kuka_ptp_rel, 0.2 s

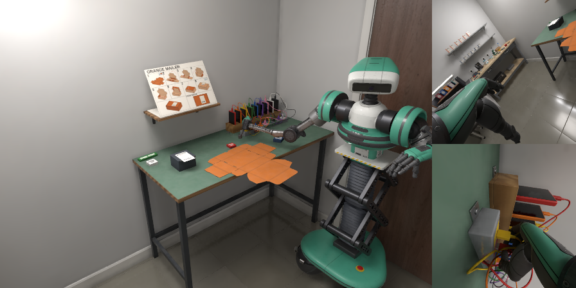R joints 24 36 65 56 -73 -71 14, 63 -839 901, -87 -5 -49, -4 -98 17, 2, tips 15 36 106, 19 60 108, 7 45 63, -10 43 56, -22 42 51. L joints 8 48 45 132 85 -97 -6, 370 343 1128, 24 -13 -96, -84 46 -27, 96, tips 15 12 123, 21 -106 124, 4 -106 125, -13 -107 122, -28 -104 102. Torso joints 272. Base. Camera 1556 757 1763, -53 -74 -42, -80 60 -4

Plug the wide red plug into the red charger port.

R: PTP_REL {A1 0.16, A2 0.09, A3 0.22, A4 -0.32, A5 0.29, A6 0.12, A7 0.22}
R: GRIP(0.0)
R: SET_thumb({thumb_x 0.4, thumb_y 6.5, thumb_z -6.3})
R: SET_index({index_x 1.1, index_y -6.3, index_z -6.4})
L: PTP_REL {A1 0.02, A2 0.04, A3 -0.05, A4 0.02, A5 -0.01, A6 0.02, A7 0.06}
